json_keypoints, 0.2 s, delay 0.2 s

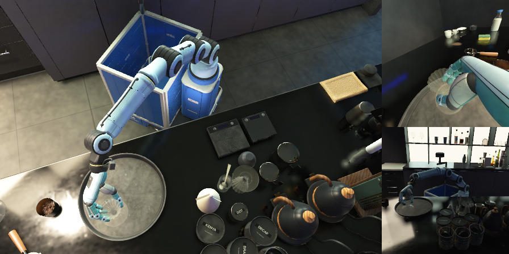R 294 -988 94, 64 -21 -74, -32 -95 -1, 42, tips 18 24 148, 25 84 149, 4 84 149, -15 78 145, -33 80 130. Camera 586 -1026 1120, -16 41 -90, 90 42 4
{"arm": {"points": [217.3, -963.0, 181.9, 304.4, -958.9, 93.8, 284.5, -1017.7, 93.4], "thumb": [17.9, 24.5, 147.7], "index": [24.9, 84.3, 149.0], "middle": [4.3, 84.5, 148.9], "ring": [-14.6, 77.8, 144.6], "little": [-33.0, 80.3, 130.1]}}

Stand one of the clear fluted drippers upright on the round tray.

{"arm": {"points": [204.6, -961.3, 147.5, 301.2, -967.3, 72.7, 285.2, -1011.7, 70.6], "thumb": [17.9, 42.5, 144.7], "index": [24.4, 72.7, 146.3], "middle": [4.7, 77.8, 147.0], "ring": [-14.7, 77.7, 144.7], "little": [-32.9, 80.8, 130.1]}}
